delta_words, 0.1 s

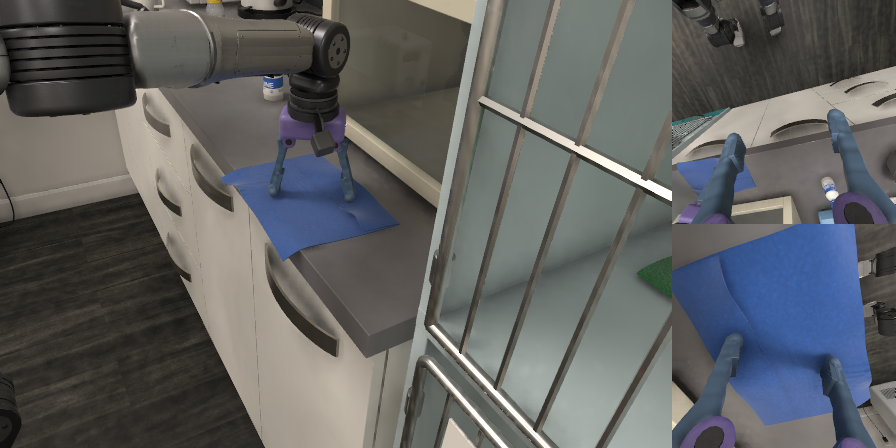R -17 407 673, 0 100 0, -100 0 8, 96. L -369 246 826, 0 100 0, -50 0 87, 100. Camera 1322, 3 57 82, 100 -5 0

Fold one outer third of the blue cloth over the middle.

R down 4 tipaway 0 close 1 L right 1 tipaway 0
